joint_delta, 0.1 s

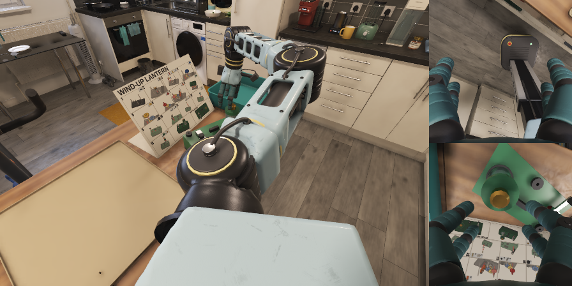R joints 75 125 -86 65 -75 82 42, 90 -760 206, 9 -2 -100, 22 98 0, 64, tips 18 -41 131, 19 39 131, -19 38 131, -19 -39 131. L joints 125 68 -94 129 -61 104 -26, 328 226 344, 0 0 -100, 0 -100 0, 112, tips 19 66 131, 19 -66 131, -19 -66 131, -19 66 131. Torso joints 799. Base. Head -83 44. Camera 61 -84 623, 9 -71 -69, -99 -12 0

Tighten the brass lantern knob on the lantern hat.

R465550573567506546533507t500497500i500503500m500505500r500496500 L500501500500500500500500 B500500500 E501500
